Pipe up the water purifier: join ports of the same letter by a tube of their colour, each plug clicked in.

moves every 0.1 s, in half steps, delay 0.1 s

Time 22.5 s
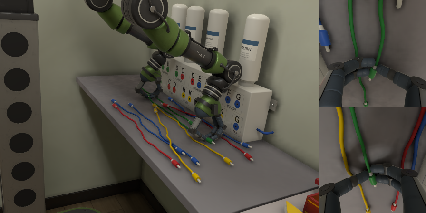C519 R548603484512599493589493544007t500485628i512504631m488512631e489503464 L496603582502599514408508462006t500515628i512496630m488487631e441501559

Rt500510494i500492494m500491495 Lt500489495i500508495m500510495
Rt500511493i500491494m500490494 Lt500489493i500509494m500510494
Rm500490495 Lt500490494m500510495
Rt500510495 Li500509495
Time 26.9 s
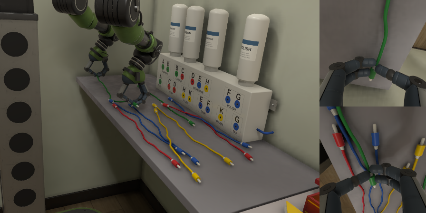C519 R482597536509599490589496546002t500487627i512503630m488510630e471504474 L428598630497599511416504445002t500513627i512498630m488489630e415506560

R494526504t500510495i500492495m500491495 L493524501
Rt500506498i500495497m500494497 L496514498t500492496i500507496m500508496
Rt500504499i500496498m500495498 Lt500493496m500507496
L501500498
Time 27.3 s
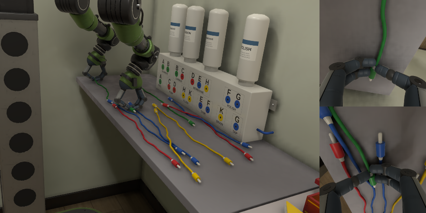C519 R480603537509599491589497546003t500487628i512503630m488510631e472503478 L426603631496599512417503445002t500513627i512498630m488489631e416506563

R499500497t500505497i500495497m500494497
Rt500507496i500494496m500493496
Rt500508495i500493495m500492495
Rt500510495i500492495m500491495
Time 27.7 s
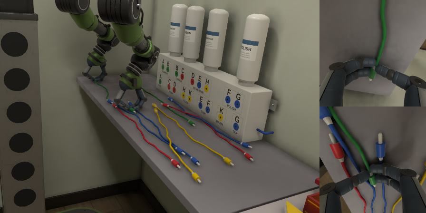C519 R480603537509599491589497546003t500487628i512503631m488510631e472503478 L426603631496599512417503445003t500513628i512498630m488489631e416506563

Rt500511494i500491494m500490494
Rt500507496i500494496m500493496
Rt500504498i500496497m500495497
L502498496
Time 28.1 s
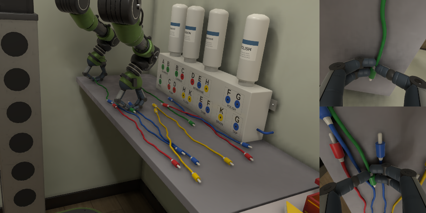C519 R480603537509599491589497546003t500487628i512503630m488510631e472503478 L426603631496599512417503445003t500513628i512498630m488489631e416506563

hold
hold
L499498497
hold
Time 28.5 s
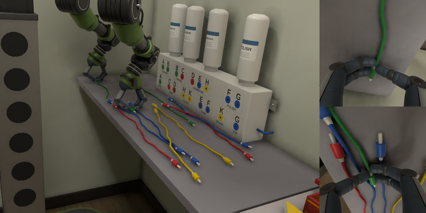C519 R480603537509599491589497546003t500487628i512503630m488510631e472503478 L427603631496599512417503445003t500513628i512498630m488489631e416506563

Rt500504498i500497498m500496497 Lt500494497i500504497m500506497
Rt500500499i500505500m500501499 Lt500499499i500496499m500501498
Rt500495501i500513500m500506499 Lt500504501i500487500m500494499
Rt500494502i500515500m500507500 Lt500506502i500485501m500493500
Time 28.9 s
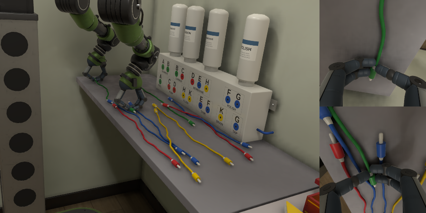C519 R480603537509599491589497546004t500486628i512504630m488511631e472503478 L427603631496599512417503445003t500513628i512496630m488489631e416506563

Ri500514500m500507500 Lt500507502i500486501m500492501
Rt500497501i500511501 Lt500504501i500493501m500496501
Rm500502500
Ri500505501
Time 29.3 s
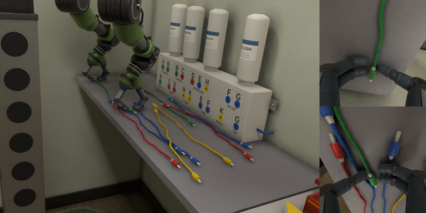C519 R480603537509599491589497546021t500481629i512519630m488518630e472503478 L427603631496599512417503445021t500519629i512481631m488482631e416506563

R504486495 L503484497
R512460492i500501500 L511458494
R528442487501500498500i500498500 L529440489503502499500
R548438478502502496500i500496500 L550436481503502497500
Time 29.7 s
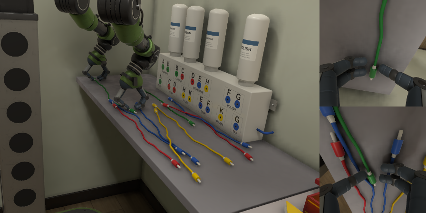C519 R480602537508599491589497546024t500480629i512523631m488519630e471504477 L427602631496599512417503445021t500520629i512481631m488482631e416506562

R567448469503502495500t500497500i500498500m500502500 L573448474503504495500t500503500i500498500m500497500
R588462462503504495500 L593462470503504493500
R601476458503506493500t500498500 L605476467503506493500t500502500m500498500
R610488454502506492500 L615488465503506493500
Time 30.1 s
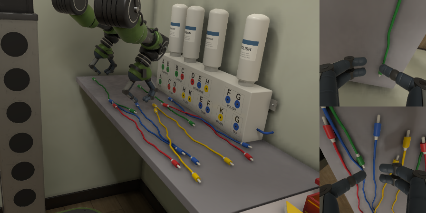C519 R491592533510599492589494545025t500478629i512521631m488520631e472505470 L438592628498599514416506446025t500522629i512480631m488480631e415506558

R612496453502506490500 L621494463503506493500
R614498454502506490500 L621498461503506493500
R616500454502506490500 L621498463504506491500
R616500454502504490500 L621500463504506491500
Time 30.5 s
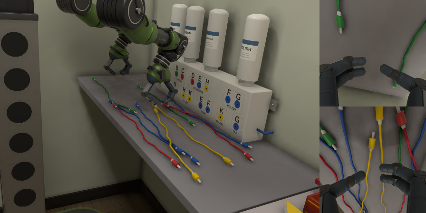C519 R510591526514599494590490542026t500478629i512521631m488521631e474505468 L458590623502599516414510449026t500522629i512479631m488479631e419506559

R607502459503504493500 L612500468502506490500
R596502465503504493500 L598502473502506492500
R578502474 L576502478
R557502482501502494500 L556502484502504496500
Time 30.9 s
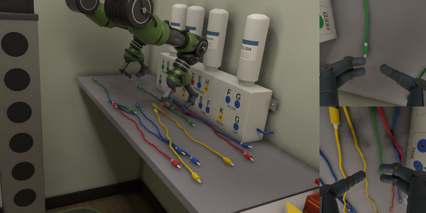C519 R528591520518598495591485539026t500478629i512521631m488521631e479504469 L477591618507598518413515453026t500522629i512479631m488479631e426505563

R535500490 L534500489502502496500
R516500494
hold
hold
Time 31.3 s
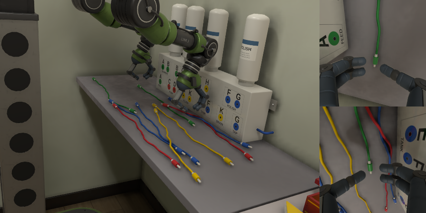C519 R536591518520598495591483538026t500478629i512521631m488521631e482504470 L485591616509598519413517454026t500522629i512479631m488479631e430504564

hold
hold
L500500500
R501510498501502498500t500502500i500499500m500499500 L500510500t500499499i500502499m500501499
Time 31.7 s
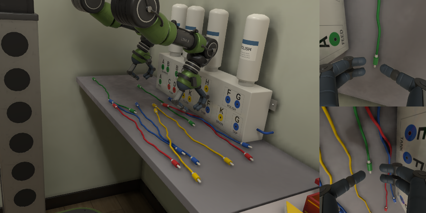C519 R536591518520598495591483538026t500478629i512521631m488521631e483504471 L485591616509598519413517454026t500522629i512479631m488479631e430504564

R501528498502504496500t500506497i500496498m500496498 L497530501t500494497i500505498m500505498
R499544497503506495500t500502499i500498499m500498499 L497546503500502500500t500498499i500502499m500502499
R499548497503506495500t500506497i500494498m500495498 L497550503t500494497i500505498m500505498
R501542498t500500501i500499500m500500501 L498544504t500500501i500501500m500500501
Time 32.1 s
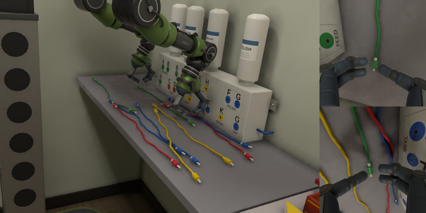C519 R536596518522597496591481536020t500481628i512518630m488518629e483503471 L485596616509598519413517454020t500519628i512482630m488482630e432503565

R501536498t500505498i500497499m500497499 L497536501t500496499i500504499m500503499
R499528497t500498502i500502501m500501501 L498528499t500502503i500498502m500499502
R497522497m500501501 L498520499m500499501
R498512499 L499512497
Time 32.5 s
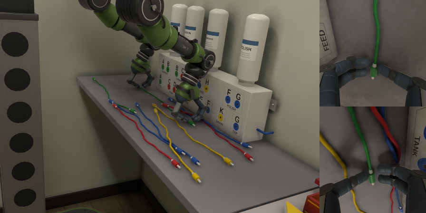C519 R537602518523597496592480535016t500484628i512517629m488517629e485502473 L485603617509598519412517455016t500517628i512484630m488483630e435502568

R498506499t500498501i500501501 Li500499500
Rt500497502 Lt500503502
L501506498498500499500
Rt500502502i500495500m500495500 Lt500498502i500505500m500505500
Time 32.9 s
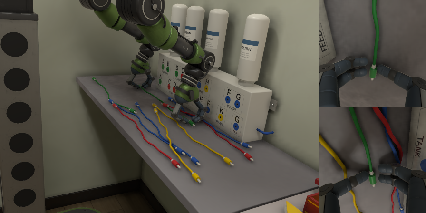C519 R536603517523597496592480535017t500484627i512518630m488518630e486502474 L485603617509598519412517455017t500516627i512482631m488482630e436501569

L499506497
Rt500502502i500495500 Li500505500m500505500
Rt500502502i500495500m500495500 L500506500t500498502i500505500m500505500
R501504498t500498502i500495500m500498500 Lt500498502i500505500m500500501
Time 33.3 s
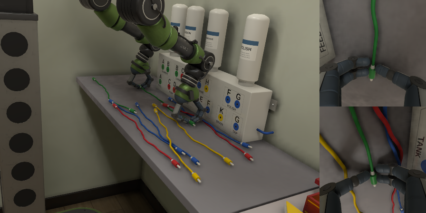C519 R536603518523597496592480535010t500487628i512513631m488514631e486502474 L484603616509598518412517455009t500513627i512487631m488486631e436501569

Ri500495500m500501500 Lt500503502i500505500m500499500
Ri500495500m500501500 Li500505500
Ri500495500 Li500505500m500500499
Ri500495500 Li500505500
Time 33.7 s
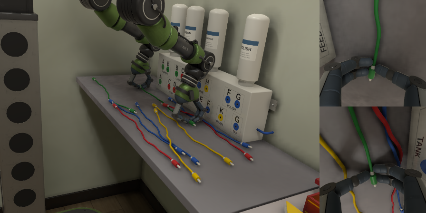C519 R537603518523597496592480535008t500487628i512508631m488514631e486502474 L485603617510598518412517455007t500513627i512492631m488486631e436501569

Ri500495500 Li500505500
Ri500494500 Li500505500
Ri500497500 Li500505500
Rt500503499i500496497m500495498 Lt500500501i500502499m500502499
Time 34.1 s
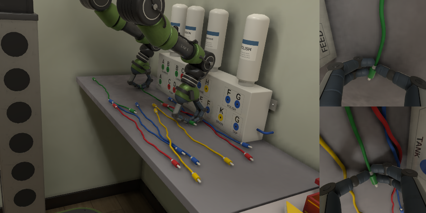C519 R537603518523597496592480535006t500486628i512504632m488514631e486502474 L485603617510598518413517455006t500514627i512495631m488486631e436501569

Rt500508496i500493495m500491496 Lt500499500i500502498m500503498
Rt500512493i500490493m500489494
Lt500498500i500503498m500503499
hold
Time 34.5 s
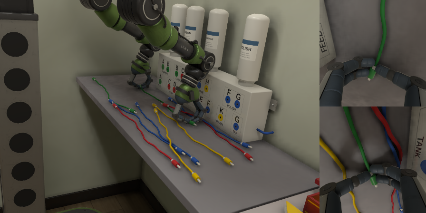C519 R537603518523597496592480535003t500488627i512503630m488512630e486502474 L485603617510598518413517455005t500513626i512495630m488487630e436501569

hold
Lt500497500i500504498m500504499
hold
L498502499t500496499i500505498m500504498
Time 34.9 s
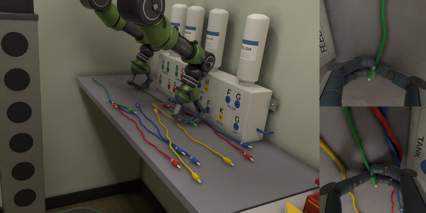C519 R537603518523597496592479535003t500488626i512503630m488512630e486502474 L485603617510598518413517455004t500513627i512496630m488487630e436501569

Lm500505498
R496500498 Lt500496498i500506497
Lt500495498m500506497
R496490498 L497492497i500506497
R496472500 L497472497t500494498i500507497m500506497
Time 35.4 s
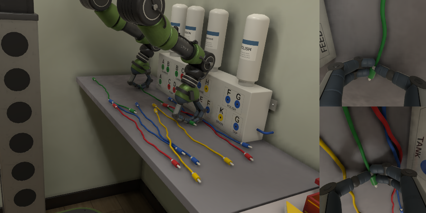C519 R537603518523597496592479535003t500488626i512503630m488512630e486502474 L485603617510598518413517455004t500512627i512496630m488488630e436501569

R497458501t500508496i500492495m500492496 L498458495t500493497i500507496m500507497
R497458501t500506498i500493496m500493497 L500456496t500495498i500506497m500505498
R498468499 L498468495t500496498i500505497
R498482499 L499482497t500496499m500504498
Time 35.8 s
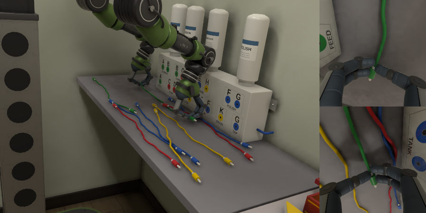C519 R536598518523597496592480535002t500488627i512503630m488512630e484503472 L485599616510598518413517455003t500512627i512496631m488488630e433503567

Rt500505498i500494496m500494497
Rt500504499i500495497m500495497
hold
hold
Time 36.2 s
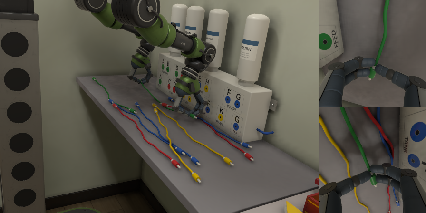C519 R536596518523597496592480535003t500488627i512504631m488512631e483503471 L485596616510598518413517455003t500513628i512496631m488488630e432503566

hold
hold
hold
R499498497
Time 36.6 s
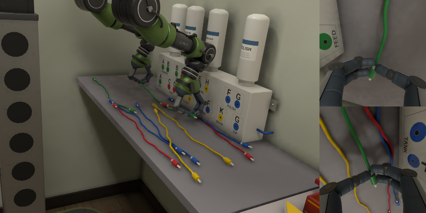C519 R536596518523597496592480535003t500488628i512504631m488512631e483503471 L485596616510598518413517455003t500513628i512496631m488488630e432503566

hold
hold
hold
R481490489 L483488490
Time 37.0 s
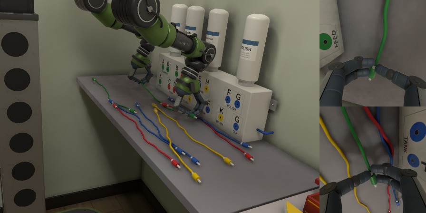C519 R536596518523597496592480535003t500488628i512504631m488512631e483503471 L485596616510598518413517455003t500513628i512496631m488488630e432503566

R465480481 L466478482
R453472474 L452470476
R449468472 L448468474
R452472476 L452472476
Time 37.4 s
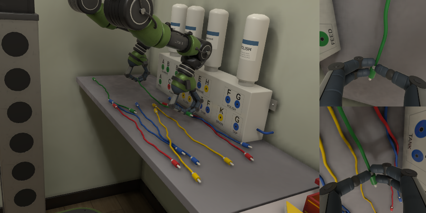C519 R531593515523597496592479535003t500488628i512504631m488512631e478505467 L480593613510598518412517455003t500513628i512496631m488488630e427505562

R461476480 L461476480
R472482485 L472482485
R481488489 L481488489
R487492494 L488492492
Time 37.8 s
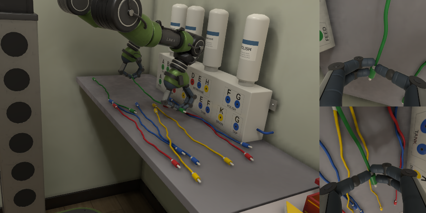C519 R525589512523597496591479535003t500488628i512504631m488512631e472506461 L474589610510598518413517455003t500513628i512496631m488488630e420506557

hold
hold
hold
hold
